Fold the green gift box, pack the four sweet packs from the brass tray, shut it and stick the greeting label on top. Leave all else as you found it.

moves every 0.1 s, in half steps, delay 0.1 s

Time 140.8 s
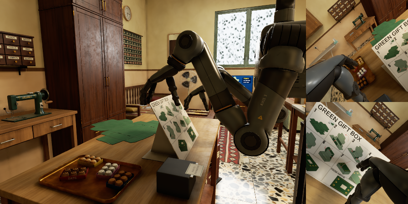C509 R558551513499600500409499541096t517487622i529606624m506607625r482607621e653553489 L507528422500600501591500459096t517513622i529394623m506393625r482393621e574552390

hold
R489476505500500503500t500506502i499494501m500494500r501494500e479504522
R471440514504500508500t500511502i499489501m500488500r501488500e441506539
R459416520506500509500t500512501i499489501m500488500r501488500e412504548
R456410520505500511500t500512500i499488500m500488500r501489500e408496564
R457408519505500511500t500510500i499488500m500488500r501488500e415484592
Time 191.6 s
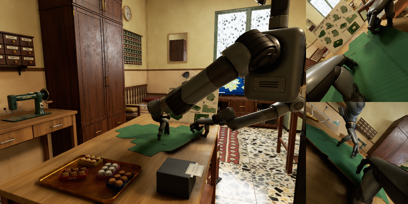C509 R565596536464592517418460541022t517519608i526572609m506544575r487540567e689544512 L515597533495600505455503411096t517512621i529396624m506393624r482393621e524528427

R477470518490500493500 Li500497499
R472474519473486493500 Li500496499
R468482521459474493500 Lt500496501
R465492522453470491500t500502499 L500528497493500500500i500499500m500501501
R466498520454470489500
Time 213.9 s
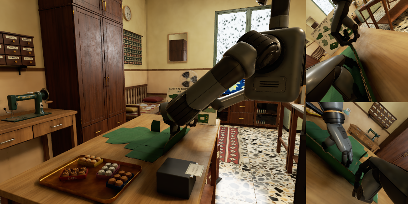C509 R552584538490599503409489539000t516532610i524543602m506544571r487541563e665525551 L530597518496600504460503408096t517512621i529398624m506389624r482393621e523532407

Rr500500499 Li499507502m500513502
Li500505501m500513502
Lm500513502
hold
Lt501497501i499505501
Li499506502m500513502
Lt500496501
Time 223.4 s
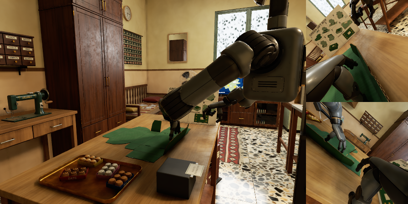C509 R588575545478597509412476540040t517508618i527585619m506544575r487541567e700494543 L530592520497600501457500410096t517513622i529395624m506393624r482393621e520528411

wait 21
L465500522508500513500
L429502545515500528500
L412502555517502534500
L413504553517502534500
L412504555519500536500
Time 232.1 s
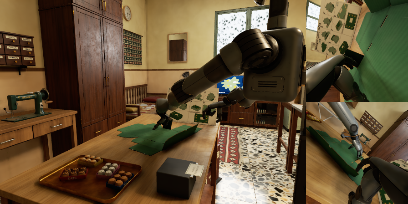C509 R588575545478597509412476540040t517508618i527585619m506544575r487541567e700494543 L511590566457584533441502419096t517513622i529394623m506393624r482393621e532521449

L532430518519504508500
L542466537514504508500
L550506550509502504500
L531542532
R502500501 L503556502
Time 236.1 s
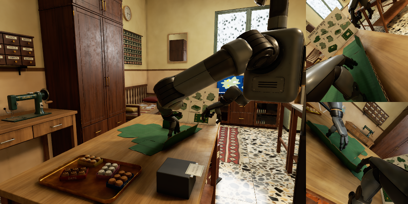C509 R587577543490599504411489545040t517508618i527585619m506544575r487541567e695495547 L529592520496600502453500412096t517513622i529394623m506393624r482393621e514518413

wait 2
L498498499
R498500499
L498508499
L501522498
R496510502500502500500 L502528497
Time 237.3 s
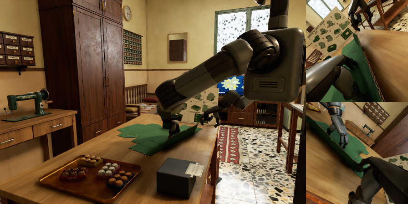C509 R585585544490599504412489546040t517508618i527585619m506544575r487541567e693504546 L529597520497600505453502412096t517513622i529394623m506394623r482393621e515521413

R456496538 L500528497
R450488536e462506522 Lm500497502
R449488527 L498528496m500496502
R443488521 Lt500498501
R443494511 Lm500495502
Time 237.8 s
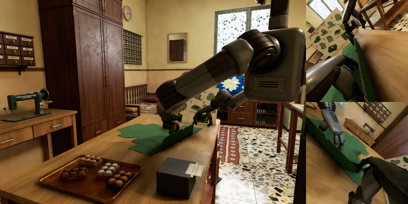C509 R575584551492600504412491546040t517508618i527584619m506544575r487541567e685508550 L529597520497600506453504412096t517514621i529394623m506395624r482393621e515521413

R446498501i500502500 Lm500494501
R448502490 Lt500498501
R451506482i500505500 Lm500493501
R459508475i500507500 Lt500497501
R468506470i500505500 L498530496m500492500
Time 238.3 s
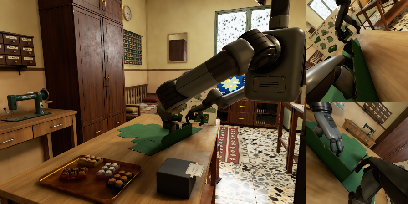C509 R562583549491600504412491546039t517508618i527583619m506544575r487541567e675516552 L529596520497600506453504412096t517514622i529394623m506396625r482393621e515521413

R479504468 Lm500491500
R490504469e488514496 L498530499
R496504478 L500530500
R497504490
Ri500499500 Lm500491499
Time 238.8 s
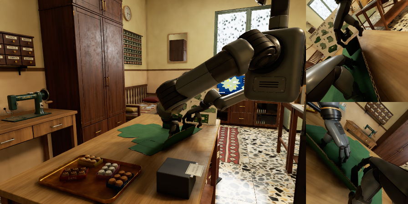C509 R557583541491600504412491546041t517508618i527588619m506544575r487541567e670522551 L529596520497600506453504412096t517513622i529394623m506394625r482393621e515521413

hold
hold
Ri500498500 Lt499498500m500493499
hold
R497506508 Lm500494500
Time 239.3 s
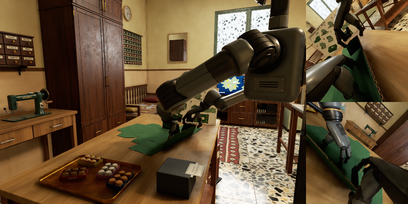C509 R557583540491600504412491546041t517508618i527587619m506544575r487541567e670522551 L529597520497600506453504412096t517513622i529394623m506391624r482393621e515521413

R496506509i500499500 Lm500497500
Ri500499500 Lm500498501
Lt500497501m500499501
Lt500496501m500500501
L500528497t500495501m500501501
Lm500501501
R496504502 Lt500493502m500502502
Lt500493502m500504502
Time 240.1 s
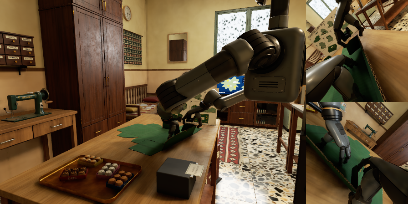C509 R557583541492600504412491546040t517508618i527585619m506544575r487541567e670522551 L529597520497600505453503412096t517514621i529394623m506388624r482393621e515521413

Lt500492502m500505502
Rt500500499i500499499 Lt501491502m500505502
R495504504t501504493i500495493 Lt500492502m500506502
R492506501 Lm500507503
R490506497t500504493i500496493 Lt500494501m500508503
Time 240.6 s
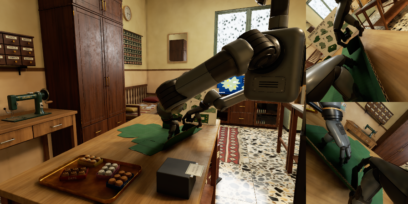C509 R557584541492600504412491546036t517510614i527581614m506544575r487541567e670522551 L529597520497600505453503412096t517513621i529394623m506389624r482393621e515521413

R488506496t500498503i500496496 Lt500495501m500508503
R488506496i500495497 Lm500509502
R488506496t500504499i500498500
R488506496t500511495i499495500m500500498r500500498 Lm500510502
R488506496t501516494i500492499m500500497r500500497 Lm500510503
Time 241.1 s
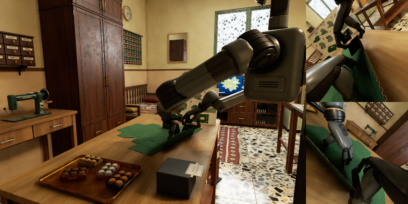C509 R555585539492600504412491546031t517512613i527576609m506544575r487541567e667525550 L529597520497600505453503412096t517513621i529394623m506390624r482393621e515521413

R488506499i499490497 Lm500511503
R488506496t501510496i499490495m500500497r500500497 Lm500511503
R488506496t500509497i499491496m500500497r500500497 Lm500512503
R488506496i499493498m500500497
R491506499t500506499m500500497r500500497 Lm500513503
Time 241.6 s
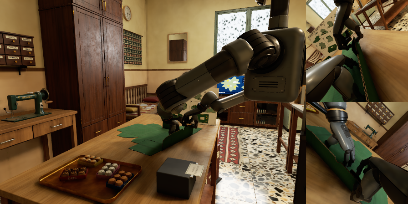C509 R552586537492600504412491546009t518527607i526563605m506544570r487541562e665527549 L529597520497600505453503412096t517513621i529394623m506390624r482393621e515521413

Rt500503500i500498501m500500497 Lt501495501
Rt500501501i500500502m500500497r500500497 Lm500513503
Rt500501500i500499501m500500497r500501497 Lm500514503
Rt500502500i500498500m500500497
Ri500496499m500501498 Lm500515503
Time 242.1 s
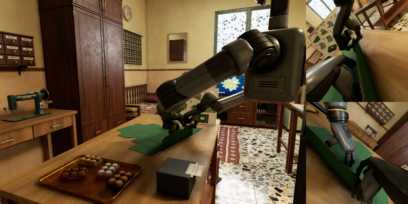C509 R552586537492600504412491546005t517530607i525560606m506544565r487541558e664527549 L529597520497600505453503412096t517512621i529394623m506391624r482393621e515521413

Rt500503499r500501499
Rt500502500i500498500
Rt500501500i500501500m500499500 Lm500516503
Rt500499500i500502500m500499501r500499501
Rt500498500i500503500
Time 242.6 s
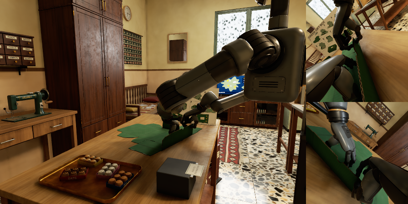C509 R552586537492600504412491546004t517530608i525558606m506544564r486542556e664527549 L529597521497600505453503412096t517512621i529394623m506391624r482393621e515521414

Rt500497500i500503500 Lm500517503
R496502502t500497500i500503500
Rt500493501i501508501m500500502r500500502 Lt501496501
Rt500491500i501511502m500500506r500499505 Lm500517503
Rt499491500i501512502m500499507r500499505
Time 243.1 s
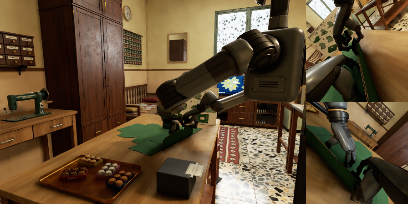C509 R552586537492600504412491546015t518524608i526566607m506544566r487541558e664527549 L529596521497600505453503412096t517512621i529394623m506392624r482393621e515521414

Ri501509502m500500506r500499506
Ri501506501m500500505 Lm500517503
Rt500503499i500498500r500500503
R498500503t501509498i499490498m500500499r500501500 Lm500517502
R498498503t502516497i499484495m500500497r500500497
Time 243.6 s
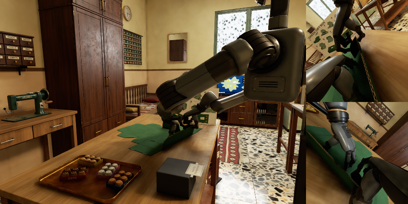C509 R552586537492600504412491546025t517518608i527575609m506543574r487540566e664527549 L529596521497600506453503412096t517513621i529394623m506392625r482393621e515521414

R496492502t502518496i499484494
R496472502t500510498i499493498m500500497r500500497 Lm500517502
R495452504500498500500t499504499i500499501m500500497r500500497
R498438513501492498500t499499501i500502503m500500497e503456527
R503438527500484497500t499487503i501512504m500500505r500500505
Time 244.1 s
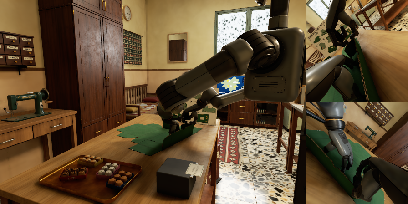C509 R552578537491600504411491545002t518533605i525561605m506544569r487540561e665525551 L529596521497600506453503412096t517513621i529394623m506393624r482393621e515521414

R508460557498476499500t499487503
R516484585498474499500
R520498600498474499500t500497500
R520502603498474499500
R519504602500474500500
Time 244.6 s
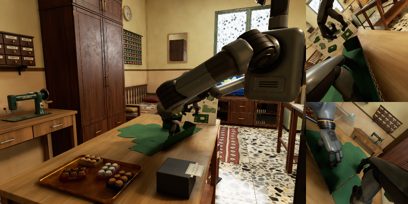C509 R556570556492600502403492524021t517521608i526572609m506544574r487540566e671506558 L529596521497600506453503412096t517512621i529394623m506393624r482393621e515521414

R518504599500474500500 Lm500517503
R518504599498474499500 Lt500495501
R519506597498476499500
R516518588500478500500e477494508
R513534571500480500500
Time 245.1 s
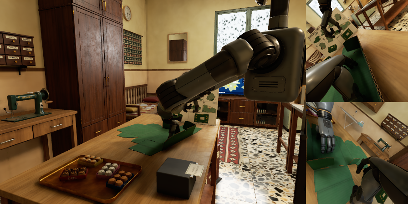C509 R562571582491600500400491501021t517521608i526572609m506544574r487540566e670491561 L529596521497600505453503412096t517512622i529394623m506393625r482393621e515521414

R509554543498484499500 Lt501496501
R502564521498490499500
R498566506
R498558503500498500500
R497540500
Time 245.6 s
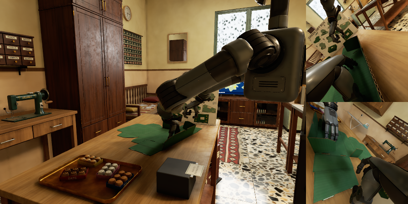C509 R563585590491600498401491492021t517521608i526572609m506544574r487540566e664499561 L529596521497600506453503412096t517512622i529394623m506393625r482393621e516521414

R497522500500498500500 Lm500517502
hold
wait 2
R496502502
hold
R496502499
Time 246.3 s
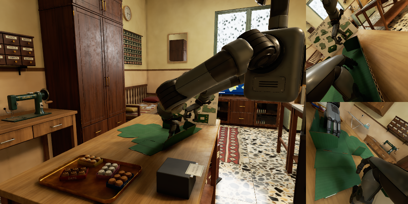C509 R563589590491600498401491490021t517521608i526572609m506544574r487540566e663503561 L529596521497600506453503412096t517512622i529394623m506393625r482393621e516521414

hold
hold
R496502502
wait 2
R496508502
R495534507
R495560511
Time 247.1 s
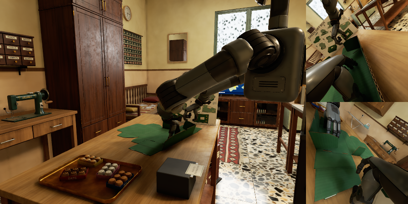C509 R563589590491600498401491490021t517521608i526572609m506544574r487540566e662503561 L529596521497600506453503412096t517511622i529394623m506393625r482393621e516521414

R494558508
R493540503
R492520497 Lt500497500
R493510493
R488508489500498500500t500499500e496496502
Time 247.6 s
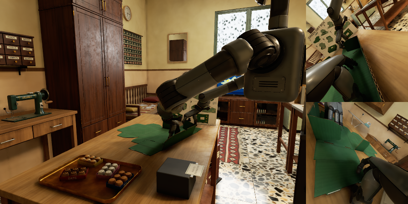C509 R562599591491600498401491491020t517521607i526572609m506544574r487540566e658511559 L529596521497600506453503412096t517511622i529394623m506393625r482393621e516521414

R485508487 Lt501496501
R490500490t501499501 Lm500516502
R491492491t502500501
R490486493
R490480493t504501499 L495530487
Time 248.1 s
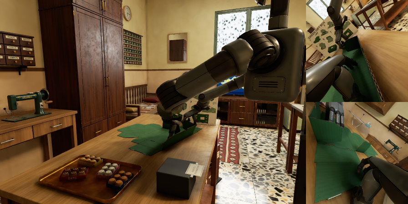C509 R561599589491600499401491490022t515519608i526572609m506544574r487540566e658509560 L529596521497600506453503412096t517513621i529394623m506394624r482393621e515521414

R488476489t504502499 L495530487490498500500
R485472487 Lm500514502
R484470484t505503499
R482470480
R477472477t505504498 Lm500512503
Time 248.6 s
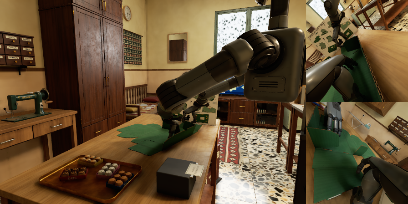C509 R560591588491600499401491490023t515518609i526572609m506544574r487540566e660505561 L529596521497600505453503412096t517512622i529394623m506395624r482393621e515521414

R477476477t506504498
R493496495t506505498 Lm500511503
R511518515 Lt501496501m500510503
R520532527498502506500
R520532527498502516500t500501500 L497530490m500510503
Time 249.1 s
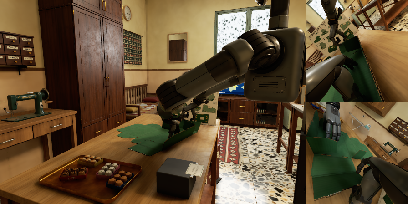C509 R559588587491600499401491489020t520521606i526572609m506544574r487540566e660503561 L529596521497600505453503412096t517511622i529394623m506395625r482393621e515521413

R515536523498500520500t497498501 Lm500509502
R508540516497500518500t496498501e507542483
R503530510499500512500t497498501e501530488 Lm500509502
R501516506500500507500e502514494 Lm500508502
Re501506498
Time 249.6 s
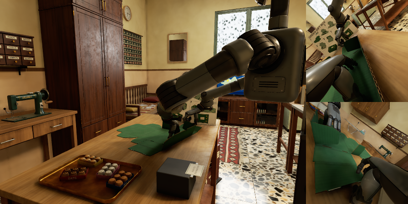C509 R562596591477597497403477490020t518521607i526572609m506544574r487540566e663512558 L529596521497600505453503412096t517510622i529394623m506395625r482393621e515521413

Lm500507502
R496504502
hold
R496504502 Lm500506502
R490504493498496499500
R481506482498490499500 Lt502497501m500505502
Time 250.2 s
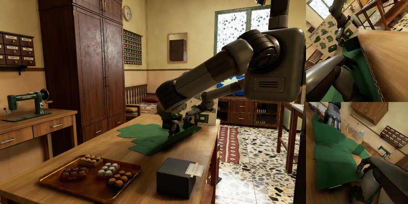C509 R563597591475597497404475490021t517520607i526572609m506544574r487540566e663513557 L529596521497600505453503412096t517510622i529394623m506395625r482393621e515521413

R477504477500492500500
R479500478
R481486482500498500500 Lm500504502
R482468484t503502500
R477450481t505502499 L497530490m500502501
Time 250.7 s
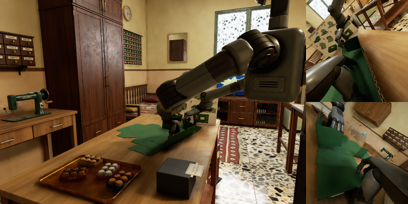C509 R560595587476597497404476485023t514519608i526572609m506544574r487540566e662513558 L529596521497600506453503412096t517511622i529394623m506396625r482393621e515521413

R475440477
R470436469t505503499e504448515 L497530490t501497500m500501501
R468434465t504503500 Lt501498500
R463436459 Lm500502502
R459442454 L497530493m500502502
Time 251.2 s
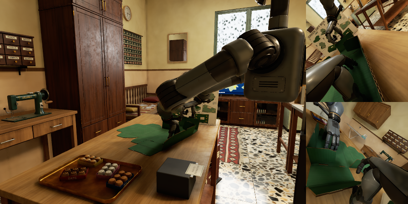C509 R554579581476597496404475484022t518520607i526572609m506544574r487540566e664501561 L529596520497600505453502412096t517509622i529394623m506394624r482393621e515521413

R456452452498502499500 L499530494
R458464453
R486494488t501501500 L497530493493500500500
R525526537t500501500
R532532545
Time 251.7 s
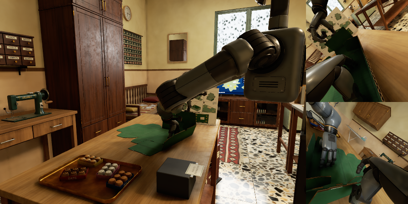C509 R547568571476597496404476485020t519521607i526572609m506544574r487540566e663495562 L529596520497600505453503412096t518509622i529394623m506393625r482393621e515521414

R513516524t499500500
Lm500501501
Rt499499500
hold
hold
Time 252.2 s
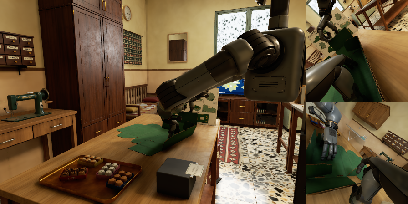C509 R550571576476597496404476485021t518521608i526572609m506544574r487540566e664496562 L529596520497600505453503412096t518510622i529394623m506394625r482393621e515521414

Lm500500501
R497504505
hold
Lm500500502
hold
Rt499500500 Lm500499502
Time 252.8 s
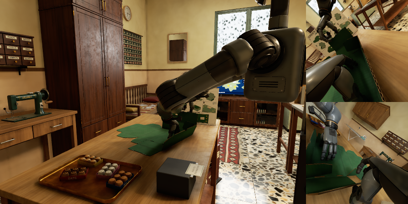C509 R550571576476597496404476485021t518520608i526572609m506544574r487540566e664496562 L529596520497600505453503412096t518510622i529394623m506394625r482393621e515521414

R497504505t499499500i500501500 Lt500495502i500504501m500501501r500501500
R518500527501494496500t499493501i500506501 L497510493t499487503i499511501m500506500r501507500
R543492557501488488500t500485509i501512509 L493480493t499487502i499515501m500511500r501512500
R531468539502480484500t500479514i501516516 L480442491494500498500t500486501i499513500r501512500
R496442492504472481500t501483513e470474511 L465410487497500498500i500505500m500511500r501512500
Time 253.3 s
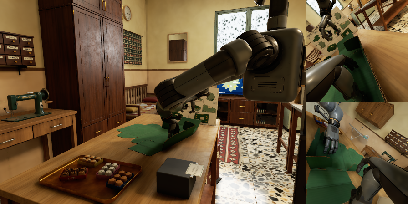C509 R556570584482598496404481480036t516510614i527582615m506544574r487540566e665496562 L528593519497600502453500412077t517498624i528407625m506401625r483402621e515520413

R463444449506470482500t500493507 L462408471497492498500t500498499i500505500m500511499r500505500e473444469
R444466423505472486500i500503501 L465420456498482496500t500501500i500502500m500500499r500505500
R438488414504474491500 L481452440500466497500t500485499i499512500m500502500r500504500
R438500414505476493500t500501500 L505486427503452500500t500499500i500501500m500503500r500503500
R440504416503480495500 L521504422504446501500t500491500i500505500m500506500r500502500
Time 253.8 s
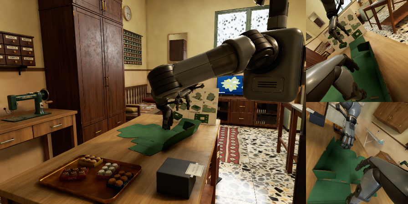C509 R545561567495600497411494455052t517499624i528592625m506544574r487540566e654493564 L520575508499600501470500405057t517487624i527418625m506409624r484413621e509508400

R439504413502480497500e432512499 L526508418504444501500t500507500i500496500m500503500
R443508418502480497500 L524510419504444501500
R444518423502480497500 L524510419504444501500
R457538443502486497500 L524510419504444501500
R477562467501492498500 L524510419504444501500i500499500
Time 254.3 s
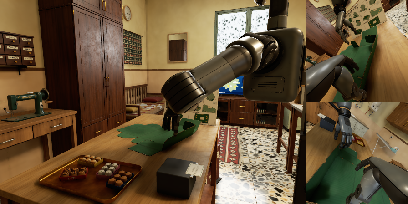C509 R529564545500600499421499439052t517500624i528593625m506544574r487540566e636498563 L526576487498600504522504402062t517492624i527415625m506414624r484414621e520514374

R492572487 L523510423504446501500
R501570496 L522508427504450501500
R502552501 L517506446502462501500
R502528501 L508504471502478501500
R500512500e497498500 L503504490
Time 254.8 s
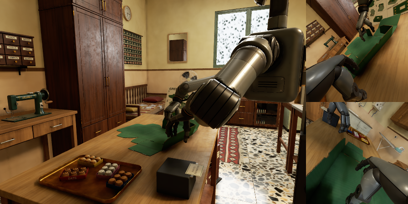C509 R528580543500600499422500437052t517500624i528593625m506544574r487540566e630507559 L531577469495600506560508420063t517493624i527414625m506414624r484414621e535519357

R499504502
hold
hold
R500500497
hold
hold
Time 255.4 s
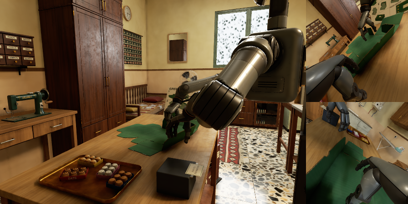C509 R527581543500600500422500437052t517500624i528593625m506544574r487540566e630506559 L531578468495600507561508421063t517493624i527414625m506414624r484414621e536520357

L501502498
hold
hold
hold
Rt500499500i500501500m500500502
Rt500496500i500505500m500502515r500499508
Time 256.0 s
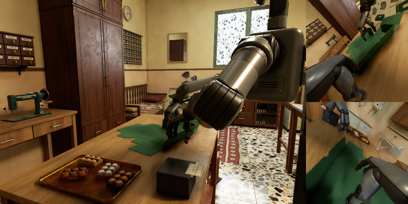C509 R527581542500600500422500437052t517499624i528593625m506543575r487540566e630507559 L531578468495600507561508421063t517493624i527414625m506414624r484414621e536520356

R502500501t500492499i501507500m500519537r500505531 L502500501
Rt500490498i501508499m500550545r498535552
Rt500492498i501507499m500558532r495564544
Ri501506499m500538513r495560522
Rm500518500r497530502
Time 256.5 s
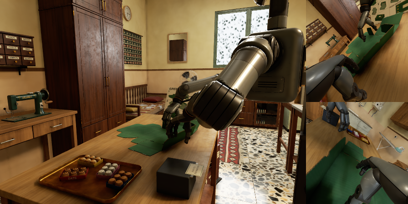C509 R528581543500600500422500437094t516489622i529604624m506594625r484585623e630507559 L531578468495600506561508421063t517493624i527414625m506414624r484414621e536520356

Rm500509500r499512498
hold
Li500499500m500502500
Lt500505501i501493501m500513496r501508499
Lt500513500i501487500m500530481r502531487
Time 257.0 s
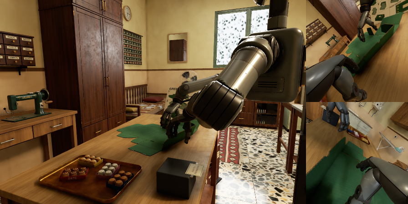C509 R528581543500600500422500437096t516488622i529605624m506607625r482607621e630507559 L531578468495600507561508421063t517493624i527413625m506415624r484414621e536520356

Lt500517499i502484499m500538460r503541468
Lt500514497i501488498m500527458r502535455
Lt500508498r501516463
hold
Lm500501496r500501493
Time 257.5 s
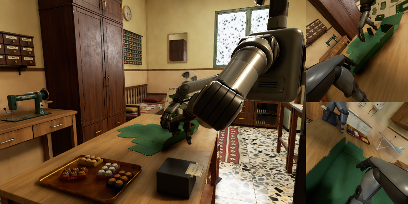C509 R528581543500600500422500437096t516488622i529605624m506607625r482607621e630507559 L531578468495600507561508421070t517512622i529397624m506456578r487460573e536520356

Lr500500495
R500508500 Lt500494502i500504501
R500532497502500504500 Lt500488502i499509501
R499554492505500506500 Lt500488501i499510500
R499560492507500507500 Lt500489499i499506499
